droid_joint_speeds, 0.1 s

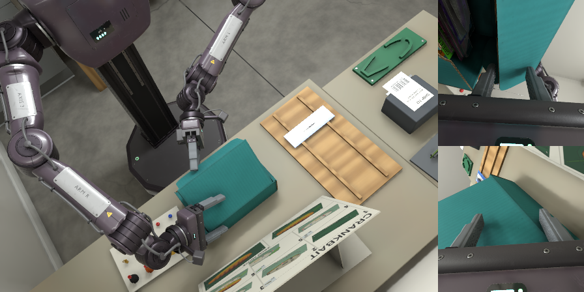R joints 81 29 -104 43 -35 61 -76, 667 -133 107, 6 86 -51, 44 -48 -75, 85. L joints 55 31 -98 105 31 -30 -31, 542 -101 151, 77 -63 -14, 17 -1 99, 45. Torso joints 761. Base. Camera 985 -203 1067, -43 18 -88, 67 72 -17

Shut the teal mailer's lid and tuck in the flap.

[0.08, -0.05, -0.16, -0.03, 0.04, 0.08, -0.13, 0.23, 0.05, 0.11, 0.32, 0.17, -0.97, -0.28, 0.81, 0.59, -0.001, 0.000, 0.000, 0.00]
